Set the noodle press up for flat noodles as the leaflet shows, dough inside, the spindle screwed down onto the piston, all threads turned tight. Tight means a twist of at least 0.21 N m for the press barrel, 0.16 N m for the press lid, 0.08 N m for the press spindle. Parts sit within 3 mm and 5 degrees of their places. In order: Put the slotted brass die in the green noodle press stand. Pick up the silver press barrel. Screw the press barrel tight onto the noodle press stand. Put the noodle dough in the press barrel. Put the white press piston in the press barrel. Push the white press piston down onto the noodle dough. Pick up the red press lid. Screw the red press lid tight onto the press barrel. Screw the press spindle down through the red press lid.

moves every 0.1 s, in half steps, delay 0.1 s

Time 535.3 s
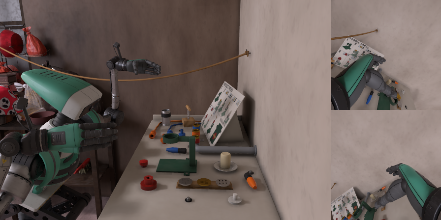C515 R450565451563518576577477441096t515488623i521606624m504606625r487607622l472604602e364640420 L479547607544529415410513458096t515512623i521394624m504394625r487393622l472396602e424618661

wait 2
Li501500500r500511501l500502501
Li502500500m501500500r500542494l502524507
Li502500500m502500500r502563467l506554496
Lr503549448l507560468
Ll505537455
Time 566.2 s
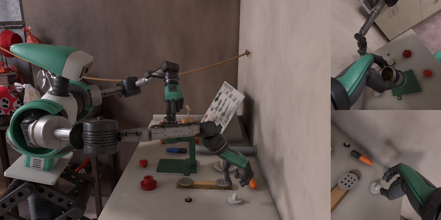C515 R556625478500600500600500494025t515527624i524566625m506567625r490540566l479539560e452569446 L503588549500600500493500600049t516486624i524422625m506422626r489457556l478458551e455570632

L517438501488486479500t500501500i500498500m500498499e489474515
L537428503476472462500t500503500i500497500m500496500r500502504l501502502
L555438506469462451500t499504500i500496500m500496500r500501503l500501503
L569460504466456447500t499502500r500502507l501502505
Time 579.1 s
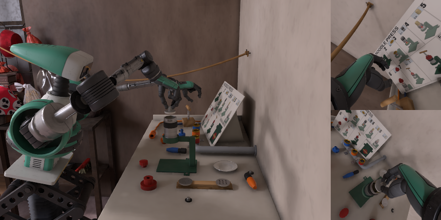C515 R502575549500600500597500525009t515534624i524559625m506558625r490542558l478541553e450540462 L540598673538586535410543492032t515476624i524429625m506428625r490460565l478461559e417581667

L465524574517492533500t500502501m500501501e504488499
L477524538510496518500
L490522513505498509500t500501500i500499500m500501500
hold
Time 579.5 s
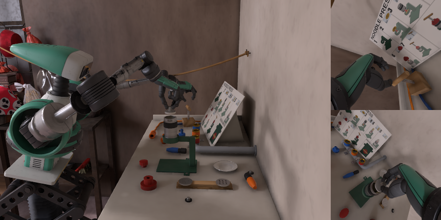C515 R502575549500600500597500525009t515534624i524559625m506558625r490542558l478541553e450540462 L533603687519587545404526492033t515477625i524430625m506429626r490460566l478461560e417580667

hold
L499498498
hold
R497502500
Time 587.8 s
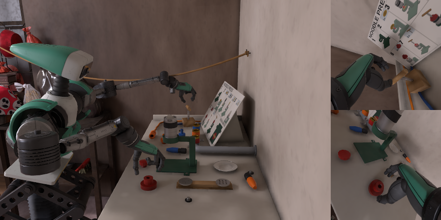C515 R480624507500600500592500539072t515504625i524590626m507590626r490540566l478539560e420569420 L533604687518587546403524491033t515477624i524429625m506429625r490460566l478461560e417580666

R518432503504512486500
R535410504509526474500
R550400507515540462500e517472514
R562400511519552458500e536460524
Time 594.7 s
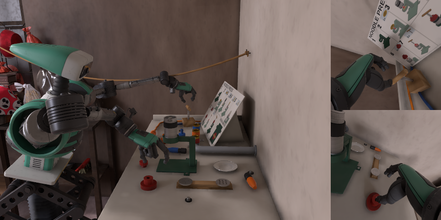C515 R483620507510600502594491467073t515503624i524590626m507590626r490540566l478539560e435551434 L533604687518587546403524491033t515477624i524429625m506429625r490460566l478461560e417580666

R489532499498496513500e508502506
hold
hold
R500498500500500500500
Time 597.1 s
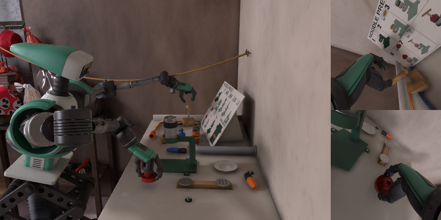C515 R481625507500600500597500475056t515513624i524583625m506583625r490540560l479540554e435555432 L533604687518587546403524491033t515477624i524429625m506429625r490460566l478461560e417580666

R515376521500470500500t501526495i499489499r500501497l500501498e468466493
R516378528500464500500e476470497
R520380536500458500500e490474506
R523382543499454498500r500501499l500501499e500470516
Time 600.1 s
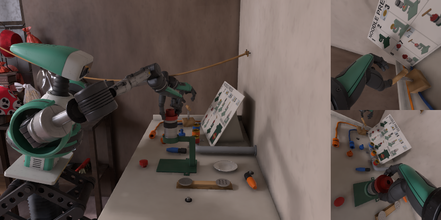C515 R502585549500600500574500567056t514513624i524583625m506583625r490542556l478542551e450546454 L533604687518587546403524491033t515477624i524429625m506429625r490460566l478461560e417580666

hold
hold
R499502498500538500500
R499500498500578500500e487446537
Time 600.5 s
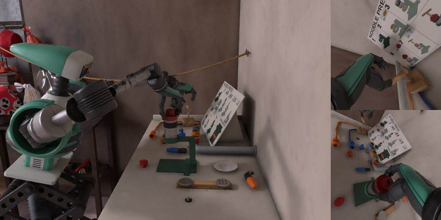C515 R502585549500600500577500564056t514513624i524584625m506584625r490542556l478542551e449545454 L533604687518587546403524491033t515477624i524429625m506429625r490460566l478461560e417580666

R500500500500602500500
R500502500500612500500e496442585
R500500497500608500500
R504500499500592500500t501519497i499491500m500488498e501470588
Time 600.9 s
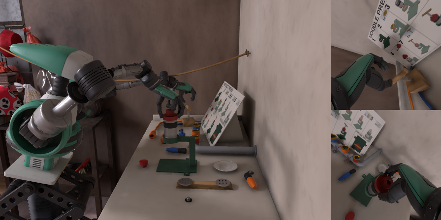C515 R502585549500600500599501483056t515513624i524584625m506584625r490542556l478542551e448532472 L533604687518587546403524491033t515477624i524429625m506429625r490460566l478461560e417580666

R516502510499554498500t500507500i500497500m500496500
R530500520499514498500t500501500i500501500m500501500
R555502519502494499500t503501500i500504500m500503500
R577502508500488500500
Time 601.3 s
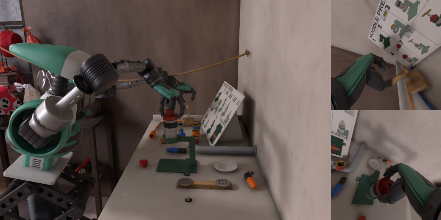C515 R507585552500600500593500463065t516503624i524583625m506583625r490542556l478542551e450532483 L532604687518587546403524491033t515477624i524429625m506429625r490460566l478461560e417580666

R576502475499486498500t499507500i500503500m500503500
R556502445499486498500t494505500i500505500m500505500r500500501
R515502427502486499500t490501500i500503500m500503500r500498503l500499501e491502434
R473502431502482499500t488496500i500501500m500501500r500498506l501498505e477492420
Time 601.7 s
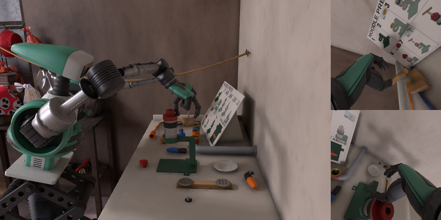C515 R519585547500600500595500469060t525513624i524588625m506588625r490542556l478542551e452535481 L533605688518587545403524491033t515477624i524429625m506429625r490460566l478461560e417580667

R439502462500480500500t487490500i500499500r500499504l500499504e473490431
R425502501500480500500t492486500r500500503l501499506e477488457
R438500542500480500500t497488500r500500502
R462500566500482500500t500493500r500500502l501499503
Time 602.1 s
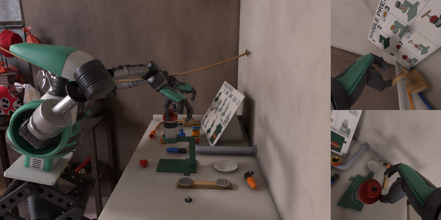C515 R506585542500600500598500482069t508504624i524588625m506588625r490540562l479540558e447533468 L533604687518587546403524491033t515477624i524429625m506429625r490460566l478461560e417580666

R499502574500482500500t504499500r500500502
R534502565500482500500t506502500r500500502l500500501
R559500536500482500500t507506501r500500502
R572500502500482500500t504509501r500500502e519522513
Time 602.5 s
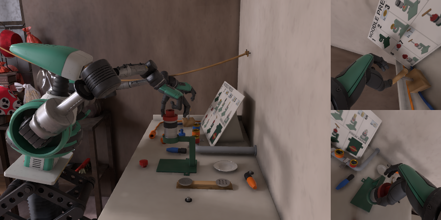C515 R511586556500600500600500496075t518497624i524588625m506588625r490540565l479539559e452535478 L533604687518587546403524491033t515477624i524429625m506429625r490460566l478461560e417580666

R561500464502482499500t498511500e506516476
R537500435502482499500t492511500
R495502426499482498500t486506500
R457504440499480498500t485495500
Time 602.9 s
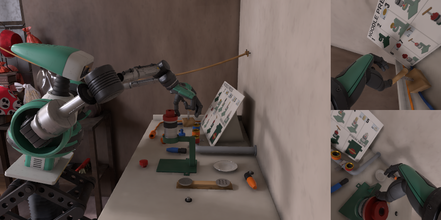C515 R519585546500600500600500507053t519520624i524588625m506588625r490540566l479539559e452538469 L533605687518587545403524491033t515477624i524429625m506429625r490460566l478461560e417580667

R429504478500478500500t490488500
R425500516500480500500t496486500e480490470
R446500554500482500500t501488500
R474500574500482500500t505492501
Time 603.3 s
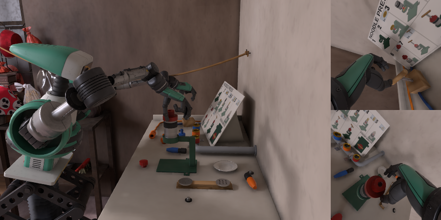C515 R507586545501600500598500520066t506507623i524588625m506588625r490540566l479539559e448538461 L533604687518587546403524492033t515477624i524429625m506429625r490460566l478461560e417580666

R514500572500482500500t508498501
R546500555500484500500t508503501
R566502520500484500500t504508501e522520529
R570502483502484499500t498510501e514522501
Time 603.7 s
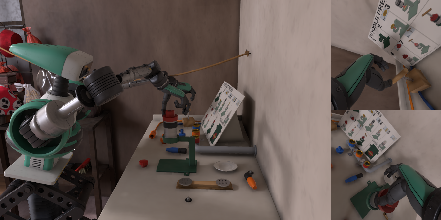C515 R512586560499600499594501534075t523498624i524588625m506588625r490540566l479539559e454540473 L533604688518587546403524491033t515477624i524429625m506429625r490460566l478461560e417580666

R549502446502484499500t493511501e502520465
R518504425500484500500t490505500
R477506426499484498500t488494500
R439506444502486499500t487485500
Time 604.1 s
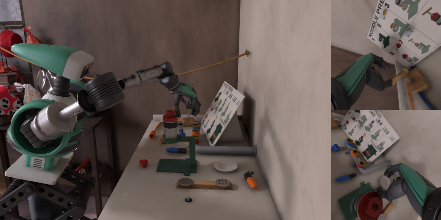C515 R517586548500600500590500543051t516522624i524588625m506588625r490540566l479539559e452543463 L534605687518587546403524491033t515477624i524429625m506429625r490460566l478461560e417580666

R424504478500486500500t493481500
R428500508500488500500t501499500i500497500m500497500
R451498520500490500500t504504500i500492500m500492500
R477500519500492500500t505510500i500489500m500489500e498492504
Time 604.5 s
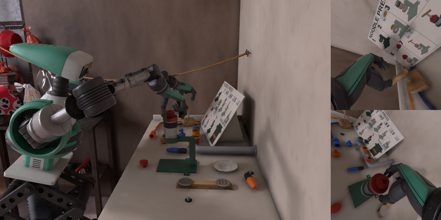C515 R503586547500600500586500551058t512511624i524585625m506584625r490540566l479539559e449543455 L533604687518587546403524491033t515477624i524429625m506429625r490460566l478461560e417580666

R492500512500494500500t503505500i500497500m500497499r500500499
Rt504516499i500493500m500496499r500500497l500500498
R494500505t505526496i499489499m500492498l501500497
Ri499488499r500500497
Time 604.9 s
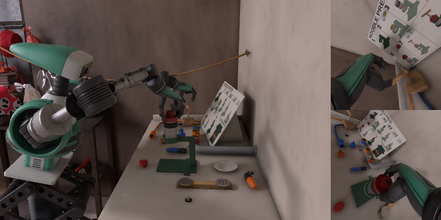C515 R503586548500600500585500553055t511513624i523584626m506582625r490540564l479539558e449542456 L533604687518587546403524492033t515477624i524429625m506429625r490460566l478461560e417580666

R497500505500502500500t505525496i499485499m500489498r500500497l501501498
R497498505500512500500l501500498
R497498505500526500500r500500497l500500498
R497500505501538502500
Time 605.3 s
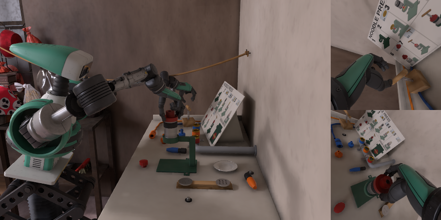C515 R503586548500600500590500544054t508513624i524583626m505581625r490540561l479540555e449541458 L533604687518587546403524491033t515477624i524429625m506429625r490460566l478461560e417580666

R498500504501546502500t509525496r500501497l500500498e496470532
R498500504500550500500
R498498504500552500500t512525496r500501498l500501498
R500498503500554500500
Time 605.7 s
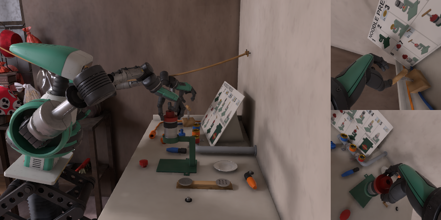C515 R502587548500600500599500510054t507513624i524583626m506581625r490541558l479540553e448535465 L533604687518587546403524491033t515477624i524429625m506429625r490460566l478461560e417580666

R500500503500552500500
R500500503500540500500t514526496r500501499l500501499e497480539
R500498503500526500500
R500500500500500500500t516526495i497487498m500488497r500501499
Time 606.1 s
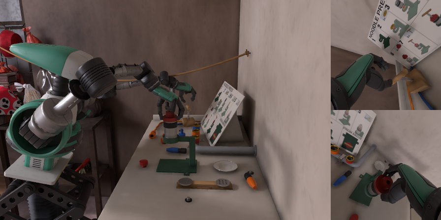C515 R502587548500600500598500483054t506514624i525582626m506582625r490542557l478541551e448532472 L533604687518587546403524491033t515477624i524429625m506429625r490460566l478461560e417580666

R500500500
hold
hold
hold
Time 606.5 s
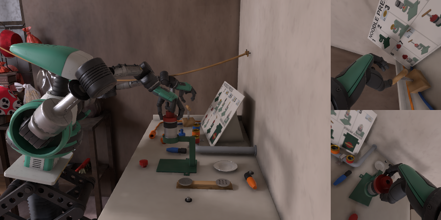C515 R502587548500600500599500487054t509513624i525582625m507582625r490542556l478541551e448532471 L533604687518587546403524491033t515477624i524429625m506429625r490460566l478461560e417580666

Rt514525496i497487499m499489498r499501500 L500504500
R500496503t507512499i498494499m499495499 L496524493
R500492503t499500500i500501500m501500500r500499500 L493544488t500497500i500503500m500502500
R501478502t500499500m500501500r501499500 L496550498t500495499l501500499
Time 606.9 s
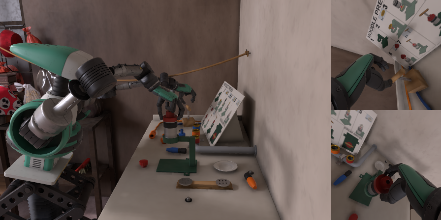C515 R502587548500600500599500487055t509513624i525583625m506582625r490543556l478542551e448532471 L532608686518587546403524491033t515477624i524429625m506429625r490460566l478461560e416580667

R500462500t501499500i500501500m500501500 L501542510t500498500l501500500
R500454500t501499500i500502500m500502500 L502526509t500496500i500505500m500505500
R500452500t502493500i500506500m500506500r500500503l500499501 L500512503i500505500
R499454498t504493500r499499504l501498505 L500504500t500496500i500505500m500505500
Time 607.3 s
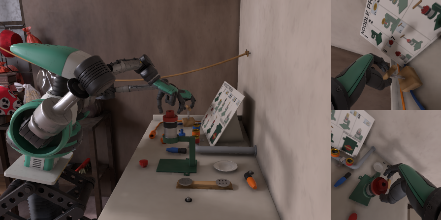C515 R502577549500600500599500486062t510509624i525586625m507585625r491542557l478541551e446530471 L532616687518587546403524491022t515472624i524435626m506435625r490460566l479461560e415582667

R499462498t504496500i499502500m500503500r500497504l500499504 Lt500497500i500506500m500505500
R500476500t503499501r500499506 Lt500497500i500505500m500505500
Rt502500501l500500502 L500500500t500497500i500506500m500505500
Lt500501500i500502500m500501500
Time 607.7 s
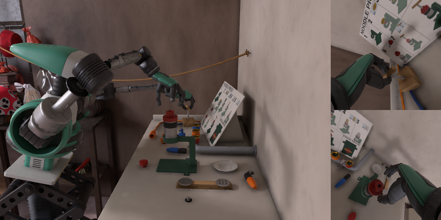C515 R502572549500600500599500486069t514505624i524588625m507588625r490540564l478540556e446529472 L532616687518587546403524491015t515470624i524440626m506440626r490460566l479461560e415582667

Rr500500502 Lt501493498i499504498m500503498r500500499l500500499
R500500497l500500502 L499498498t501484495i498507497m500506497r500500497l500500497
R498492486502500493500 L499484498t502479493i498509496m499508496
R496486467506500485500e477492457 L499464498r500500497l501500497
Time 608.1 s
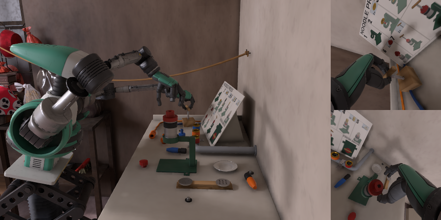C515 R502571547502600501599498486068t514505625i524588625m507588625r490540566l478540558e445529470 L532615687518587546403524491012t515468624i523441625m506440625r490460564l479461557e416582667

R494488434513498466500l501499501e465510406 L499438493i498510497m499508497r500500497
R497496403517494446500e456540364 L496422480r500500497l501499498
R508508386514492436500 L489426441r500500497l500500498
R524524386509494440500 L483440405
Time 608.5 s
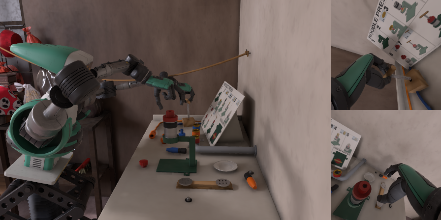C515 R505570529537592511592464487068t514505625i524588625m507588625r490540566l479539559e436536445 L532601681518587545403524492012t515468624i523441626m506441625r491460560l479460555e416579667

R539542397498494460500 L478452390501502502500r500500497l500500498
R551556405486494480500t501499500i500501500m500501500e467564439 L476456387
R550572413481496496500 L473458387498502501500
R541584418480498501500 L471458385498504501500r499499499l500499499e525486489
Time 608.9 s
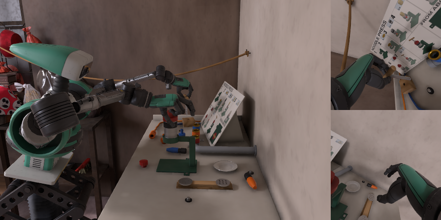C515 R514580510554584509584446493069t515505625i524589625m507589625r491540566l479539559e429548431 L527592660518587546403524493012t515468624i523441626m506441625r491460558l479460553e418578666

R525588421483498499500 L470458384500504503500e528484487
R509584427488498495500 L469460382500504503500
R499562446493498495500e470558470 L467458384501506502500t501482494i499511496r500499499l500499499
R496542467 L467460386501506502500
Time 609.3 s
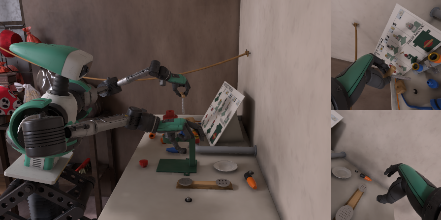C515 R519598493555583501583445500070t515504625i524589625m507589625r491540566l479539559e423560424 L521583635519587545403523496012t515468624i523441626m506441625r490459557l479459552e424575663

R498518486499500498500 L470458387498506501500
R500502497 L470456387498506501500i498510496r500498499e556470455
L470456387498508501500
L470454387500508500500
